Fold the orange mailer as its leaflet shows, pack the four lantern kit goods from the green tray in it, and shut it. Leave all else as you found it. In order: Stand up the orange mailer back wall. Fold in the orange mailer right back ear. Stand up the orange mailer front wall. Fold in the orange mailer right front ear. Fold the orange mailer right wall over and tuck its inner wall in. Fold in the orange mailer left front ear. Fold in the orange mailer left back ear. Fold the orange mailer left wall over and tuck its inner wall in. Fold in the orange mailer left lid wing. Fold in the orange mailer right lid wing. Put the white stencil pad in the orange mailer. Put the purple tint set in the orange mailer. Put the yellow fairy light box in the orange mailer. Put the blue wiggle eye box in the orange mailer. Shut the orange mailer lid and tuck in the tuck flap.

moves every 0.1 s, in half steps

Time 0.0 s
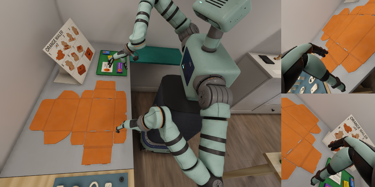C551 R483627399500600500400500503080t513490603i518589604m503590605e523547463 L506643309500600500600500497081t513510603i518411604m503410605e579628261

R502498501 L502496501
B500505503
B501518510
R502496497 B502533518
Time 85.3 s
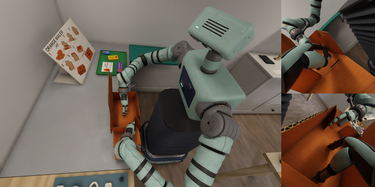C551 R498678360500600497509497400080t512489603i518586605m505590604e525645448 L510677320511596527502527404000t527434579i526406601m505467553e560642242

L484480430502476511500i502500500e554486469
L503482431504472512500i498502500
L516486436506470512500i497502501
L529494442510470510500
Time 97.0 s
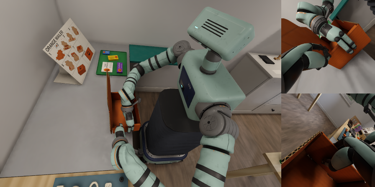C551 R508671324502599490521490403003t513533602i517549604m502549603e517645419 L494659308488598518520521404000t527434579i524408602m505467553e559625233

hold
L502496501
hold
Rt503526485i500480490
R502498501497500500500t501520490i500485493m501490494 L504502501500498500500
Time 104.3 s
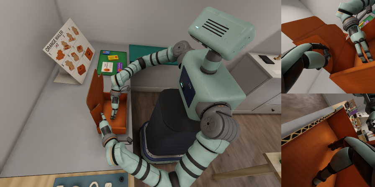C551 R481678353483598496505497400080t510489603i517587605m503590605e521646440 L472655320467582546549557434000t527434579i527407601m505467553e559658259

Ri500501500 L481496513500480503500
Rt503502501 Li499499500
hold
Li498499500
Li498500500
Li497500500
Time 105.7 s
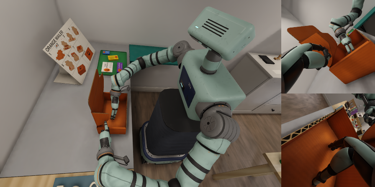C551 R481678353483598497505498400080t510490603i517589604m503591605e521646440 L478654307483584552526555421000t527434579i522407602m505467553e557651252

R503454507501500498500t503503501i500497501m500497500 L558484477475492490500i502501500
R512424521493500495500t501508501i500492501m500492500 L570480491471484489500i502500500
R519408536484500491500t501512501i500490501m500488500 L564482504472482487500i501500500
R517410549481500489500t500515501i500488500m500487500 L547486524472482485500e504462471
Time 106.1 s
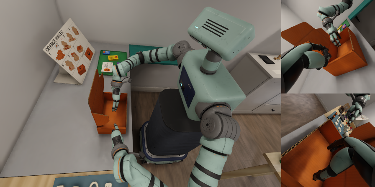C551 R484661358487599490504490401068t513499604i517580606m503581605e519640446 L492652305486594531541534415000t527434579i524407602m505467553e567643240

R510422559479498488500t500513500i500489500m500488500 L531490542472484485500
R494448574477496488500t500513500i500489500m500488500e531492556 L523494551473484483500
R481472589475496490500t500511500i500489500m500488500e542504555 L517494556473484483500
R474486602474494491500t500505500i500491500m500493500e544508551 L501496567474484481500
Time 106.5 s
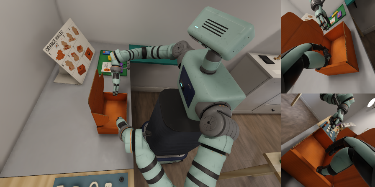C551 R482651375495596472505473404040t513514605i517566606m503566605e525637459 L496651315495600508555510417000t527434579i524407602m505467553e557634239

R469492606474494491500t500503500i500495500m500495500e540506541 L483502579476482483500
R466496606474494491500t500499500i500499500m500499500e531502529 L470506587476482483500
R464496602476494493500t500503500i500498500m500498500e519498518 L465512588477484481500
R452498581477494494500t500501500i500499500 L471534568483488486500
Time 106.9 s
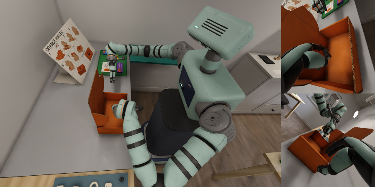C551 R474650397502589454507454411035t513515605i517562606m503563605e533637467 L490654333509599490565486425000t527434579i524407602m505467553e533628254

R436500555479494495500t500502500i500497500 L483560544490494493500
R418500522482494497500i501500500m500499500 L493584520497496498500e507556535
R411500498487494498500 L498594503e528568520
R443500491i500501500 L501582498e531556512
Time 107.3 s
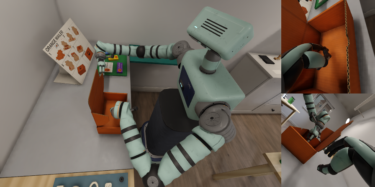C551 R456651401508582443510443419033t513516605i518561606m503562605e521633456 L487673337512598487566482427000t527434579i524407602m505467553e532637262

R484496488499500502500e480500469 L504558498e523538509
R510492458e500522476 L506528499
R522492427500504500500 L506518499
R536494450500510500500
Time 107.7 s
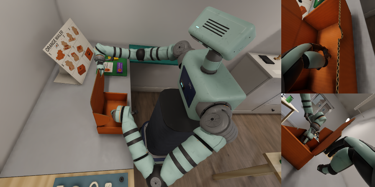C551 R459649390506582443509443418033t513516605i517562606m503562605e520636451 L488677337510599490567486427000t527434579i523406602m505467553e535642262

R555500485500516500500 Li502502500
R563500494500522500500 Li502502500
R563500481500526500500i501501500
R556500463498528499500
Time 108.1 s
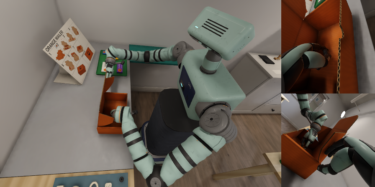C551 R472650387495583444494444418032t513516605i517560605m503562605e534645460 L487677337509599490567486427000t527434579i523407601m505467553e536642262

R545498451498532499500 Li502502501
R526496443498534499500i501503500
R511498439499536502500i501504500e517528480
R496498440499536502500i500501500e506530467
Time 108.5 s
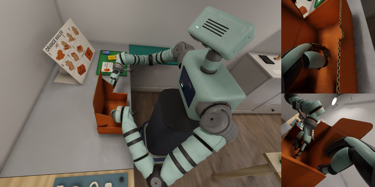C551 R476650375480582447472443423032t513516605i518563605m503559605e542652460 L487677337509599490567486427000t527434579i523407601m505467553e536642262

R483496444500536500500m500503501e496528458 Li503503501
R471496455500536500500m500504501
R466496466499534502500
R477498481500522500500m500504501
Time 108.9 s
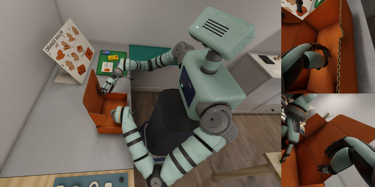C551 R470649366467582453454442433032t513516605i518562605m504561605e540658450 L487677337509599490567487427000t527434579i524406601m505467553e536642262

Rm500504501
R497500500500502500500 Li502504502
Li502505502
hold
